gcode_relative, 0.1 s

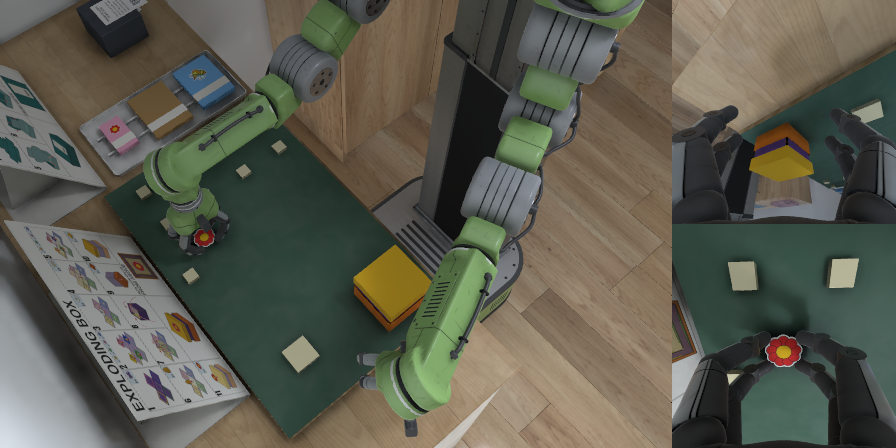R 580 -137 898, 0 0 -100, -100 0 0, 27, tips 18 -22 146, 18 21 146, -18 20 146, -18 -21 146. L 475 323 975, -21 -27 -94, 79 -61 0, 102, tips 18 59 147, 18 -59 147, -18 -59 146, -18 59 147. Base. Camera 727 509 2085, -27 -37 -89, -77 64 -3

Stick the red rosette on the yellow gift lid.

T1 G91 G1 X-0.9 Y1.4 Z9.0 A0.0 B0.0 C0.0 S11.9
T2 G91 G1 X0.0 Y0.0 Z0.0 A0.0 B0.0 C0.0 S102.2
